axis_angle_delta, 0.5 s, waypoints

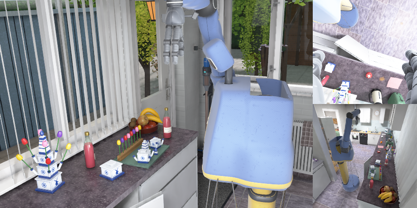R 223 426 1767, 0 0 -100, 0 100 0, 152, tips 0 -92 177, 15 90 178, -15 90 178. Base. Camera -47 1626 1950, 27 -92 -29, -96 -27 -5

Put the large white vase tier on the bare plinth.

position: 3.2 -1.7 0.2; rotation: 0.04 0.22 -0.97 34.2
